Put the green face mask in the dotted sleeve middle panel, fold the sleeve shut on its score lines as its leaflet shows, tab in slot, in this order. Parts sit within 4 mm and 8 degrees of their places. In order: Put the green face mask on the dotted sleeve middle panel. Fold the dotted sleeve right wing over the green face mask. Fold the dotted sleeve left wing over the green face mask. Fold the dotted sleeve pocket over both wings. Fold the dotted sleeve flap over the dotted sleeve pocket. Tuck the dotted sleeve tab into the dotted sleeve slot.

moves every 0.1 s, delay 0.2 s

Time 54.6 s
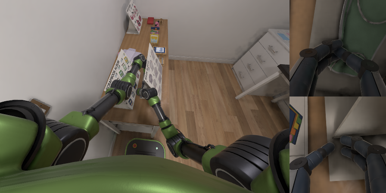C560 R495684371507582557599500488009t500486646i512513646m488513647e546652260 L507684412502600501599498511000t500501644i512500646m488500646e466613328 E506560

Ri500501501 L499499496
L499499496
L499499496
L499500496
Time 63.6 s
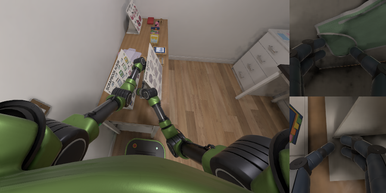C560 R495684371507582557599500489010t500486646i512513647m488513647e546652260 L515683404528593475558504581041t500530645i512471647m488471647e465622321 E506560

L503503501
hold
hold
hold
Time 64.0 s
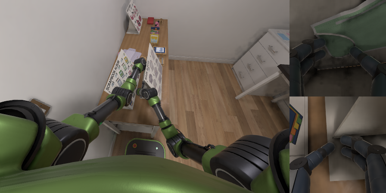C560 R495684371507582557599500489010t500486646i512513647m488513647e546652260 L516684405528593475558504582041t500530645i512471647m488471647e466621321 E506560

hold
hold
hold
L500500500
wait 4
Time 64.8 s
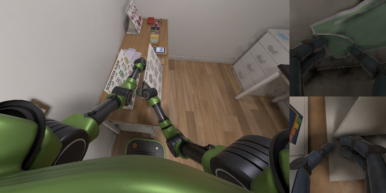C560 R495684371507582557599500489010t500486646i512513647m488513647e546652260 L516684405528593475558504582041t500530645i512471647m488471647e466620322 E506560

L500501499
L500502499
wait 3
L500502500t500495500i500505500m500505500
L500502501
L500502503t500495500m500505500
